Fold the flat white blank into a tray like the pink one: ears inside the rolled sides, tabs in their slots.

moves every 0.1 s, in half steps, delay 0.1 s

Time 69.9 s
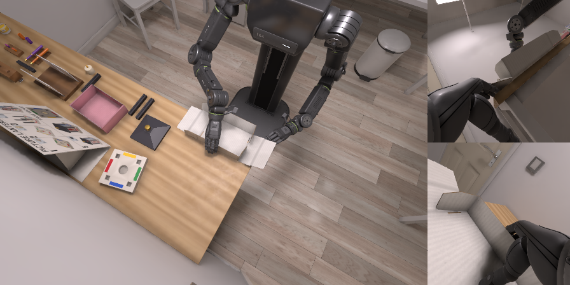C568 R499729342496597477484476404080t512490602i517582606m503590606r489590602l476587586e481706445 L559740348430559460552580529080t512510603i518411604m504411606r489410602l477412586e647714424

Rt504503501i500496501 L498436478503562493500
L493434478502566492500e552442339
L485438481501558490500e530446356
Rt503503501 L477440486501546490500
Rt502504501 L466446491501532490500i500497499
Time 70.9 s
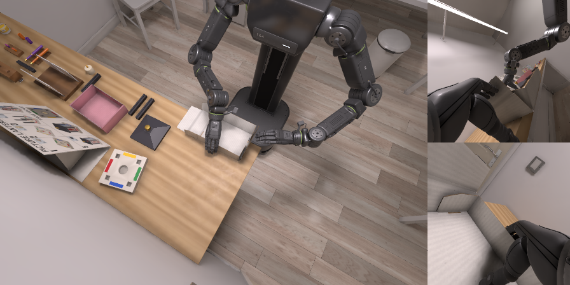C568 R499729342496597477484477404080t512490602i517580606m503590606r489590602l476587586e481706445 L551720344427568503568573498080t512510603i518410604m504410605r489410602l477412586e656700384

Rt503503501
Rt502504501
Rt504503501 Li501497499
Le489518516
Rt503503501 Li501497499e477534531
Le467546542
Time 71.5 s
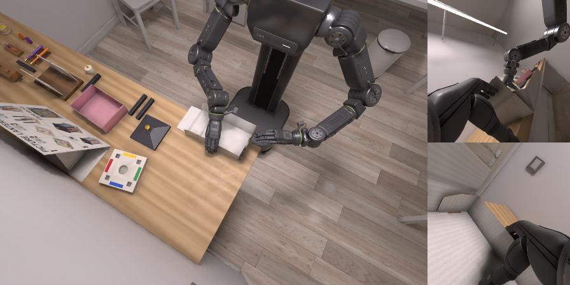C568 R499729342496597477484477404080t512490602i517580606m503590606r489590602l476587586e481706445 L551720344427568503568573497080t512510603i518410604m504410605r489410602l477412586e655702386

Rt504503501 L490496511505490490500e480532536
Ri501498501 L481492519512478481500e505502511
L475492528516466473500e532468482
Rt503503501 L474492533518460472500e532464475
Rt500504501 L471490540521456473500i500501500e503502508
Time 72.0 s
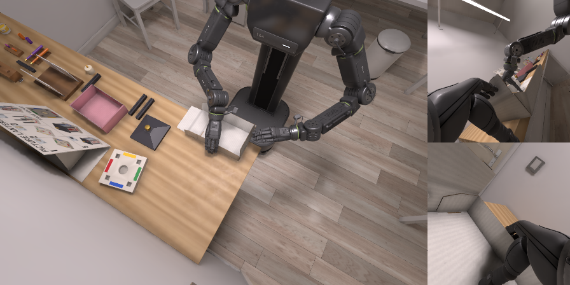C568 R499729342496597477484477404080t512490602i518582606m503590606r489590602l476587586e481706445 L548720347437577498576563514080t512510603i518409603m504410605r489410602l477412586e656702388

Rt504504501 L467490542523446473500
Rt504504501i500497500 L466492536528436473500
Rt503504501i500498500 L467496526529428475500i501500500
L466498514528430480500
Rt500504501 L465500501522442486500
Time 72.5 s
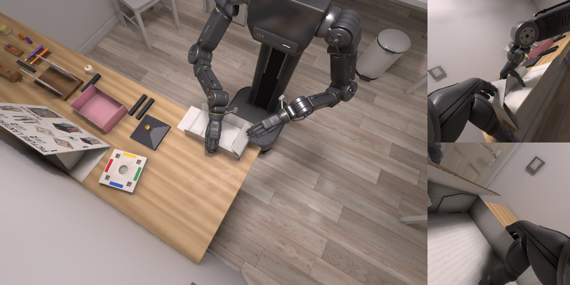C568 R499729342496597477484476404080t512490602i518581606m503590606r489590602l476587586e481706445 L541719354453588490571544556080t512511603i518410604m504410605r489410602l477412586e638717406

Rt504503501 L464502487516456492500e404530532
L466502476510472494500i501501500e439514489
L470504472507486496500
Rt503503501 L476504470507496496500
Rt502503501 L481504474508500497500
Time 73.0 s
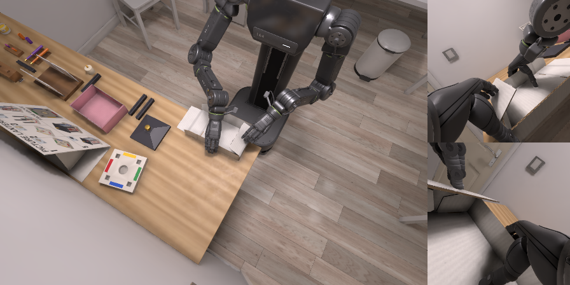C568 R499729342496597477484477404080t512490602i518581606m503590606r489590602l476587586e481706445 L535719349459590489559536572080t512511603i518411604m504410605r489410602l477412586e624721406

Rt500504501 L487508482508500495500i500502501
Rt504503501i499498500 L495508492508504495500i499504501
L505508497506516494500i499505502
Rt503503501i500498501 L513506499502530496500i499505502m499501501
Rt500503501 L521508499496548498500t501499500i499505501
